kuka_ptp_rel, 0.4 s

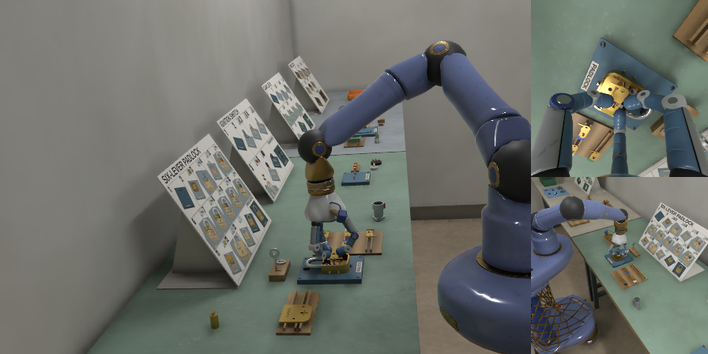R joints -82 -58 -112 112 -62 64 23, 331 -312 42, -6 4 -100, 92 -38 -7, 15, tips 0 -18 133, 12 8 132, -12 8 132. Torso joints 560. Base. Camera 707 1006 617, -18 -95 -27, -97 21 -10

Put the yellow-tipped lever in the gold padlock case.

PTP_REL {A1 -0.67, A2 -0.70, A3 -0.80, A4 -0.40, A5 -0.45, A6 -0.27, A7 0.39}
GRIP(11.7)
